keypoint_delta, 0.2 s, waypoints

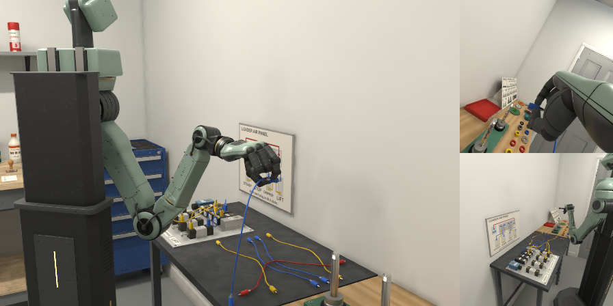R 113 301 1141, 50 76 -41, 44 -63 -64, 0, tips 23 41 128, 25 67 130, 8 54 76, -14 51 68. Base. Camera 651, 0 19 98, 100 0 0

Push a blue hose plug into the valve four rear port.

R472476513514475473505478479t502514493i502487493m500499501r500500500 B500500500
